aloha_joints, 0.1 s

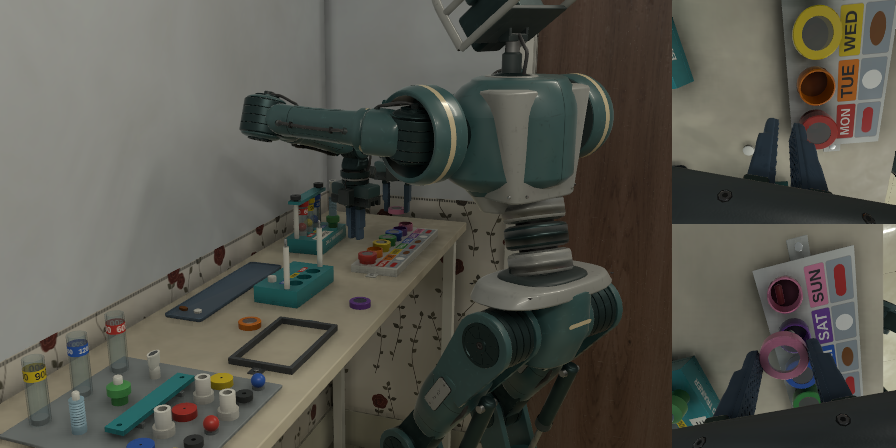R joints 99 25 -113 88 -81 71 118, 495 -108 90, 0 0 -100, -84 -53 0, 43. L joints 96 33 -110 113 -92 72 4, 391 104 78, 0 0 -100, -97 -25 0, 12. Torso joints 381. Base. Camera -983 1131 557, 79 -56 -26, -58 -81 -1
[1.675, 0.577, -1.926, 1.974, -1.606, 1.259, 0.065, 0.11, 1.725, 0.440, -1.976, 1.543, -1.413, 1.238, 2.055, 0.39, 0.381, 0.000, 0.000, 0.000]

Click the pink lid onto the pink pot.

[1.692, 0.626, -1.921, 1.992, -1.592, 1.273, 0.065, 0.31, 1.725, 0.440, -1.976, 1.543, -1.413, 1.238, 2.055, 0.30, 0.381, 0.000, 0.000, 0.000]
